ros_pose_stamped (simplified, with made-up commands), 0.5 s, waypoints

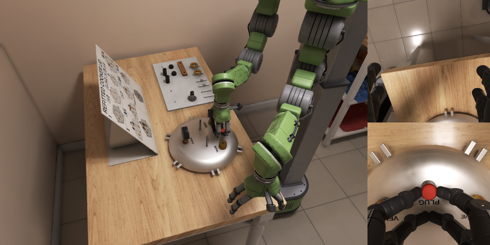R 366 155 839, 0 0 -100, -10 99 0, 16, tips 18 -15 146, 18 17 146, -18 6 142, -18 -6 142. L 356 552 938, 0 -1 -100, 100 -8 0, 126, tips 18 74 147, 18 -74 147, -18 -74 147, -18 74 147. Base. Camera 613 937 1730, -8 -69 -72, -99 15 -3
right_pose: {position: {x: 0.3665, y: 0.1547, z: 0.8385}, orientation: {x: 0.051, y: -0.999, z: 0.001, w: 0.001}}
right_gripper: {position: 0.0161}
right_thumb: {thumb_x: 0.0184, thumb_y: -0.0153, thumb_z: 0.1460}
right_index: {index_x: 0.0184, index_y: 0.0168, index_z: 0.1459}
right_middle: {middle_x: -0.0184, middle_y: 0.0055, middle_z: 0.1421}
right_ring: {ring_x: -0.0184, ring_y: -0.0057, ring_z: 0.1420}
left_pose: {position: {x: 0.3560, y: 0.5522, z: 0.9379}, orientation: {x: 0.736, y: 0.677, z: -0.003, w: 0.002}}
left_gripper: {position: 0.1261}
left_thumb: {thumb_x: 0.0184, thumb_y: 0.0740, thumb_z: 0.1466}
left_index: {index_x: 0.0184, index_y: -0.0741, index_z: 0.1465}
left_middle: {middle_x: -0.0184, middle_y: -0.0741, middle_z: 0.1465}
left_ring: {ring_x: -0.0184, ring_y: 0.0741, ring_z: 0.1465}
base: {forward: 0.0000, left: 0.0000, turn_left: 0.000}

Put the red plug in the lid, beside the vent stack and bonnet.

right_pose: {position: {x: 0.3661, y: 0.1551, z: 0.8432}, orientation: {x: 0.052, y: -0.999, z: 0.000, w: 0.000}}
right_gripper: {position: 0.0194}
right_thumb: {thumb_x: 0.0184, thumb_y: -0.0177, thumb_z: 0.1464}
right_index: {index_x: 0.0184, index_y: 0.0190, index_z: 0.1463}
right_middle: {middle_x: -0.0184, middle_y: 0.0077, middle_z: 0.1425}
right_ring: {ring_x: -0.0184, ring_y: -0.0077, ring_z: 0.1423}
left_pose: {position: {x: 0.3559, y: 0.5524, z: 0.9378}, orientation: {x: 0.736, y: 0.677, z: -0.003, w: 0.002}}
